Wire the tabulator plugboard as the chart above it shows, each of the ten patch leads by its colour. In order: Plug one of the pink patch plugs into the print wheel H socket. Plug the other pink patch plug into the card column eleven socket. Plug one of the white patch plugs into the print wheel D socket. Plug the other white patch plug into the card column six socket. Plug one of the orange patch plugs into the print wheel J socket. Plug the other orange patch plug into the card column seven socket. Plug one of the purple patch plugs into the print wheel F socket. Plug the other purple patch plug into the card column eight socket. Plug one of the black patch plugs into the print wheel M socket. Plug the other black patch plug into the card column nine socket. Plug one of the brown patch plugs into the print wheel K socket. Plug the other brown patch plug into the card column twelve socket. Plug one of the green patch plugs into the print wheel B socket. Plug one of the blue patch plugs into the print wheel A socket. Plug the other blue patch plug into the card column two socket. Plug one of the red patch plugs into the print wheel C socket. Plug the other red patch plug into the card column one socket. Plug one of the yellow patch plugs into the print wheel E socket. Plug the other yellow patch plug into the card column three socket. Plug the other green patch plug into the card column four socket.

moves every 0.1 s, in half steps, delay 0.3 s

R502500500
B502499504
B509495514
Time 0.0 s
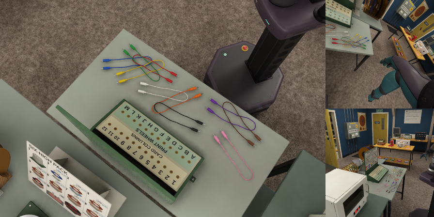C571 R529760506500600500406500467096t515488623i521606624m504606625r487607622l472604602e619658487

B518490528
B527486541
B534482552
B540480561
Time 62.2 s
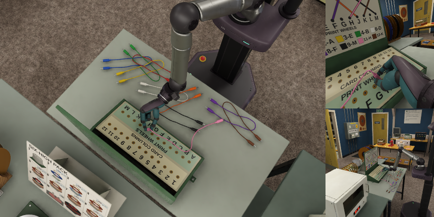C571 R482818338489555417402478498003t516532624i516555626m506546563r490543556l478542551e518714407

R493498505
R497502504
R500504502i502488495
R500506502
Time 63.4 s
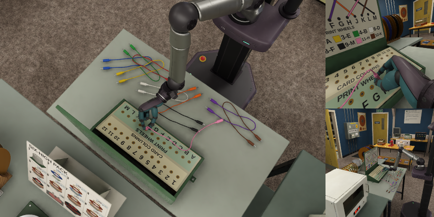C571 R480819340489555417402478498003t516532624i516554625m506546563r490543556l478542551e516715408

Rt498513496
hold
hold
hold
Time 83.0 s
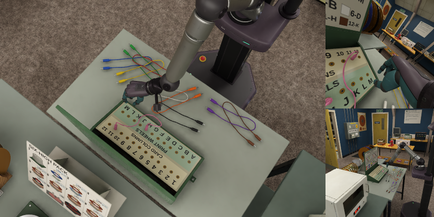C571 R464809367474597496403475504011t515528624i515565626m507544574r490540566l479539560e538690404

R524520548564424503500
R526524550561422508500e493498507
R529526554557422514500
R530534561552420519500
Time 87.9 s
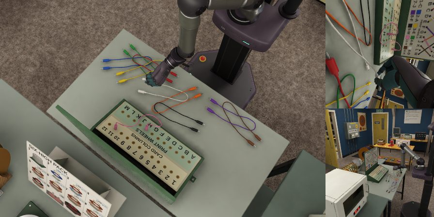C571 R484816396425564517477499403002t515534624i516557625m507545563r490543556l478541551e528692413

R589368466468552486500t502515495i503486495
R583370469462558485500t502516495i503484494
R572370473458564484500t502518494i503482493
R560368478452568483500
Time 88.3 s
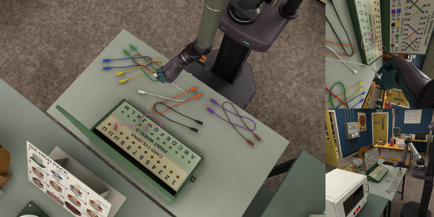C571 R499793390434572523456489411001t516535624i516557626m507545562r490543556l478541551e551671420

R549366480450568485500
R536364487447570487500
R530364490445570491500
R523364495445570493500
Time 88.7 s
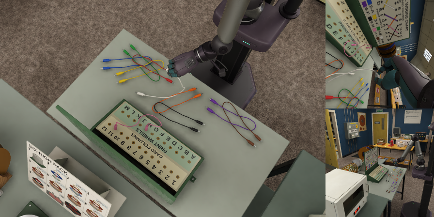C571 R509772386449583525426473438001t516535624i516557626m507545562r490543556l478541551e572660435

R521364497442570496500
R516364500442568498500
R514364504439566502500
R509362505439564504500
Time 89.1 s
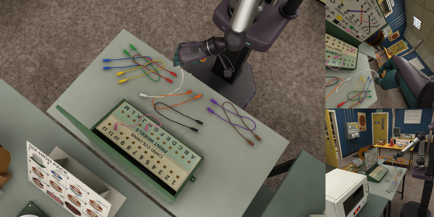C571 R514750384461591514409463481001t516535624i516557626m507545562r490543556l478541551e582657450

R507360507437562506500
R505358509436560510500
R505354509438556512500
R503352508438554514500
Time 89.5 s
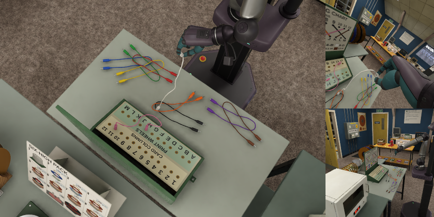C571 R516727383461592495411464528001t516535624i516557626m507545562r490543556l478541551e587657458

R503350508438550514500
R499348510438546514500
R485356510435544516500
R458370512435542516500
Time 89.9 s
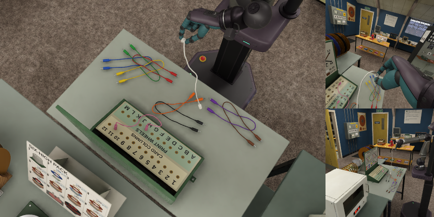C571 R517703383450584477428475565001t515535624i516557626m507545562r490543556l478541551e589657463

R430418513437538516500
R403492515444532515500
R397564512452526512500
R412620510464518509500
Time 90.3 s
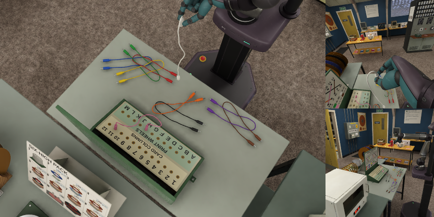C571 R511681384436568463448498585001t515535624i516557626m507545562r490543556l478541551e590657463

R435650505477512507500
R458668500
R477674493494502501500
R494674485
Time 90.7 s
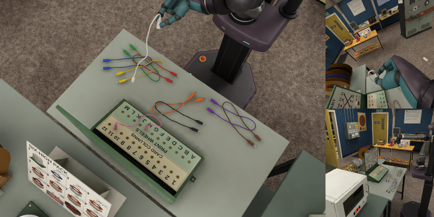C571 R496695385428554458459515590001t515535624i516557626m507545562r490543556l478541551e588657459

R508670473
R518666456t504518494
R527656437
R533646418t503515495i502485494
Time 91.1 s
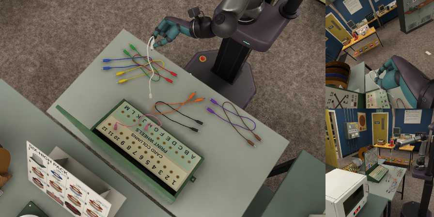C571 R493723383427553457460517590001t515535624i516557626m507545562r490543556l478541551e581657450

R539638402t502509497i501490496l500501500e430546363
R542632395t501507498i501492497
R545630393
R545628393
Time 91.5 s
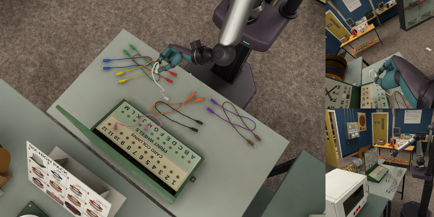C571 R498748370427553457459517590001t517535624i516557626m507545562r490543556l478542551e570661430

R545626393
R545626393
R543628393
R538630394
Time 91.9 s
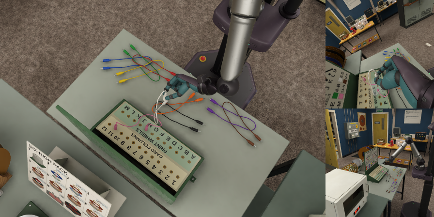C571 R505769352427553457460517590002t517535624i516557625m507545562r490543556l478542551e562674406

R529632403t500509497i501491497
R517634416t500511496i502489496
R505628432t500513496i502487496
R495612451t501514495i503485495
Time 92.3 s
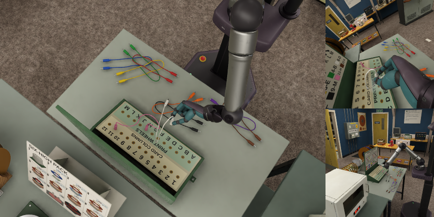C571 R511791333426553457460517590001t517535624i516557625m507545562r490543556l478542551e561694386

R490588468t501516495i503484494
R491560481t502518493i503482492
R493536491t501515495i502484494
Rt501509497i501490496
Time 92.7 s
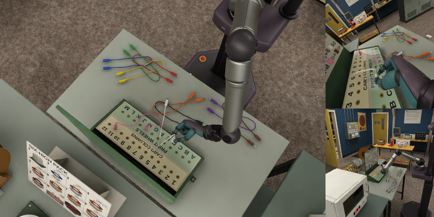C571 R511810323426553457460517590001t516535624i517557626m507545562r490543556l478542551e561713376

Rt500507498i501492498
R500500502i501492497
hold
hold
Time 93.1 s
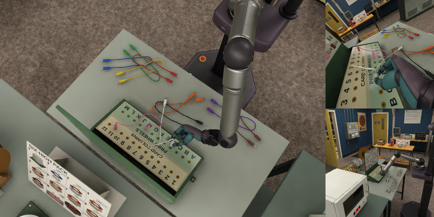C571 R510815322427553457459517590001t516535624i516557626m507545562r490543556l478542551e561718374

hold
R501502504
R501506506
R501510504
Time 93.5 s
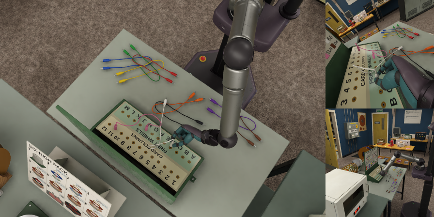C571 R510815322427553457459517590002t516534624i516557625m507545562r490543556l478542551e561718374

R499510504
R498510502
R496510499
R496510497
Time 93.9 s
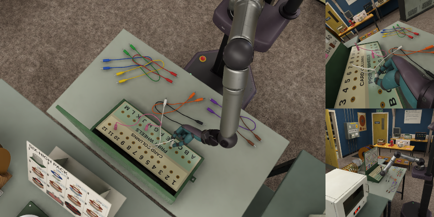C571 R511817322427553457459517590002t516534624i516557625m507545562r490543556l478542551e561719374

R496508497
R498506500
hold
Rt501510497i502490497
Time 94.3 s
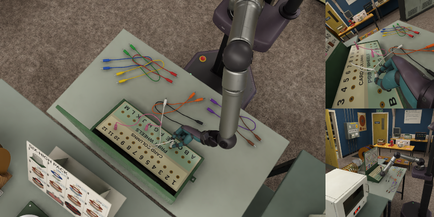C571 R510818321427553457459517590002t516534624i516557625m507545562r490543556l478542551e561720373

Rt501512496i502488496
Rt500514495i502487495
Rt500516495i502485494
R500502502t501521492i504479491
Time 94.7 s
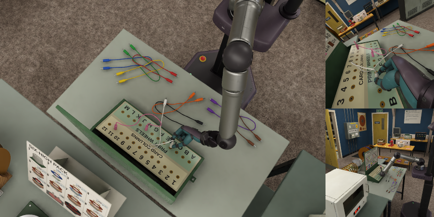C571 R510819321427553457459517590001t516535624i516557625m507545562r490543556l478542551e561721373

R500504500
R500506498502500500500t501522492i504478491
R498510498504502501500
R499514496508502501500
R499516494510502501500
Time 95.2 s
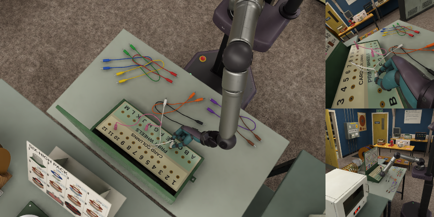C571 R510819321427553457459517590000t516536624i516557625m507545562r490543556l478542551e561721373

R501516496508502503500
hold
hold
R496510499502500498500
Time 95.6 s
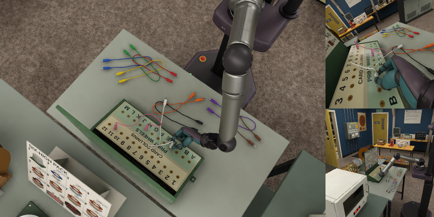C571 R510821321425553460461512591000t517536624i517557626m507545562r490543556l478542551e561725372

hold
hold
hold
R496514497504500501500
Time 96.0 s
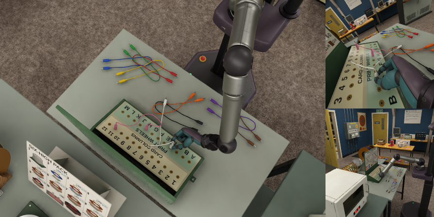C571 R510821321425553461461511591000t517536624i517557626m507545562r490543556l478542551e562726372

R497520496506502501500
R497524492510502501500
R497522492510502501500
R497522494508502501500
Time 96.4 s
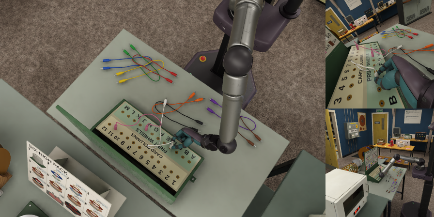C571 R510822320424553463461509592000t518536624i517557626m507545562r490543556l478542551e562728371

hold
hold
hold
Ri503480491
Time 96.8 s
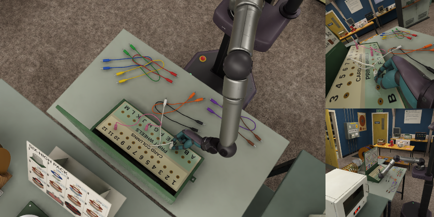C571 R511825320423554467463505593000t516544622i517553625m507545562r490543556l478542551e563733370

hold
R490496499494498497500
R487490504486494496500
R487486506485494494500
Ri502481491
Rt502511495i502484492m500500501r500500501l501499501
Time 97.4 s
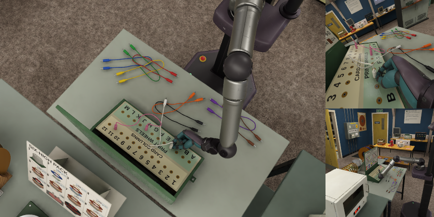C571 R511825320423554466463506593000t516544622i518553625m507545562r490543556l478542551e563731371

Rt501501499i500495497m500499505r500499502l500500502
R490488501t500490502i498507500m500499506r500499505l501497505
Rt501486503i498512501m500498508r500498505l500498504
Rt502486503i498512501m499500505l500499503
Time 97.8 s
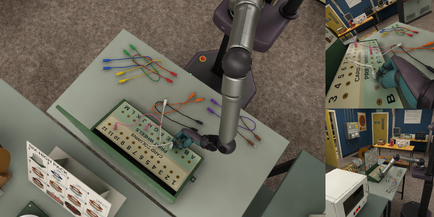C571 R511824321426555461461512591000t515543622i518553625m507545563r490543556l478542551e561728372

Rt503489502m499501504r500500502l500500502
Rt501496500i499502500m500500502r500500502
Rt500500499m500500502r500500502l500500502
Rr500500502
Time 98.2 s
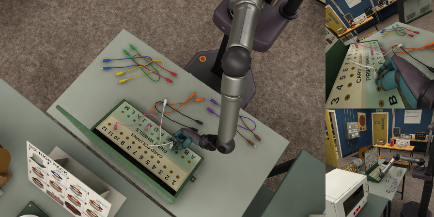C571 R509823320425554461461512591009t515530625i516564625m506543571r490541562l478540556e561727372

R500498502t500501500m500500501r500500502l501500502
Rl501500501
hold
Rr500499501l500499501
hold
R501498504
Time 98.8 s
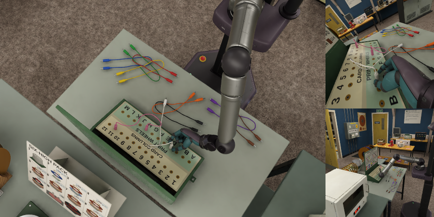C571 R509823320425554461461512591011t515528624i515565625m506543574r490540566l478539560e561727372

R509494507t500506499i501494499l500500499
R518488515t500502500i500498500l501500500
R534476533504498499500t500507498i501493498m500500499r500500499l501500499
R541464552515494494500t500499500i500501500m500500501r499500500l500500501
R538458566534488484500i500502501r500500501e501426522
R523460572552482475500m500500501r500500501
